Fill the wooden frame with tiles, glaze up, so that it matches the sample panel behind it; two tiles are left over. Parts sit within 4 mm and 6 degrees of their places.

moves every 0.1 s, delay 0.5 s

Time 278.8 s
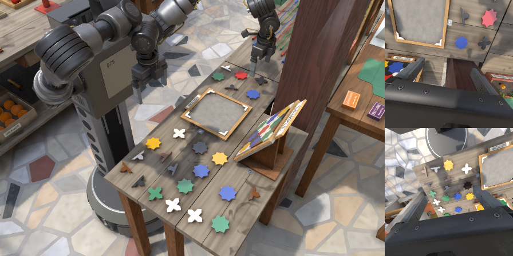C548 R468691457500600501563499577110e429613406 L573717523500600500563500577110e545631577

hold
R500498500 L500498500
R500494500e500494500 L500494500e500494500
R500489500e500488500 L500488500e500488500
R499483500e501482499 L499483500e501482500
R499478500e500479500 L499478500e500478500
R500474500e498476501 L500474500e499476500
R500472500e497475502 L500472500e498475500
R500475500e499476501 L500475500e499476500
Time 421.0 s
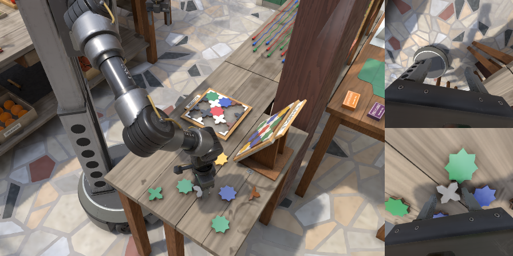C548 R511767408500600500465500594060e475654382 L461728627500600500599500488080e435633676

hold
hold
hold
hold
hold
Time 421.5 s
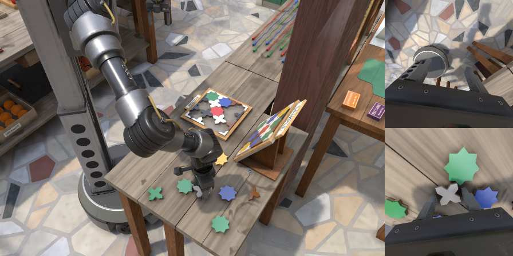C548 R511769408500600500465500594060e475656383 L461728627500600500599500488080e435633676

R500499500
R500493500
R500487501
R503482510
R507480523
R512481537500502500500
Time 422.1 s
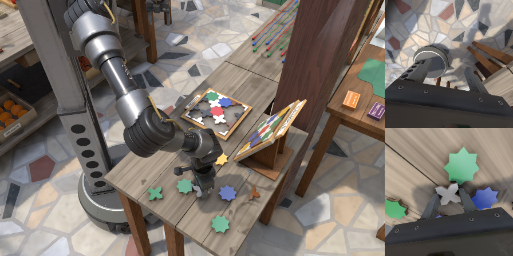C548 R511769408500600500465500594047e475656383 L461728627500600500599500488080e435633676

R515486547500503500500
R516490552500503500500
R516493554500502500500
R516495553500502500500
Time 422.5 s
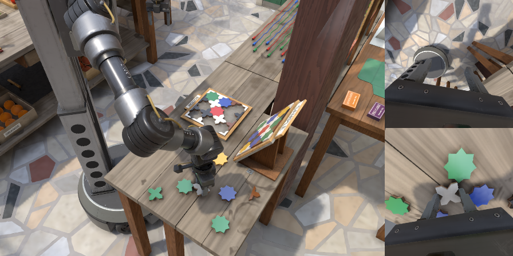C548 R511765409500600500465500594047e475654382 L461728627500600500599500488080e435633676

R516496554500503500500e530513536
R516496552500503500500e530510538
R516497552500502500500
R516498554500502500500
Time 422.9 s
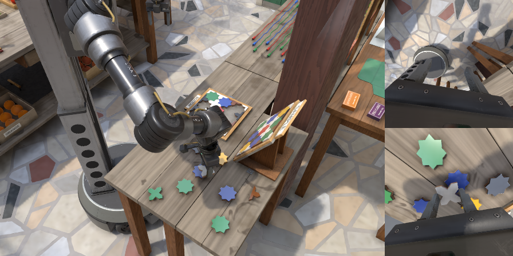C548 R517758427500600500468500595047e483656388 L461728628500600500599500489080e435633676

R516499554500503500500e527506546
R516500554500503500500e527501549
R516501552500503500500e523501549
R515502553500503500500
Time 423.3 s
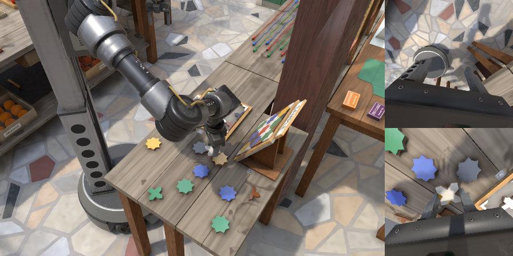C548 R523757448500600500472500596047e494662402 L461728627500600500599500488080e435633676

R516502553
R516503552500502499500
R515505552500503499500
R513506547500503499500
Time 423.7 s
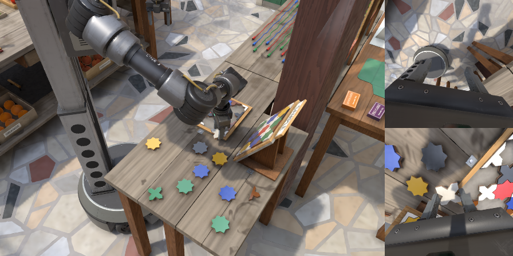C548 R530757470500600500476500597047e505665421 L461728627500600500599500488080e435633676

R512508541500503500500
R509509528
R505509519
R502506508
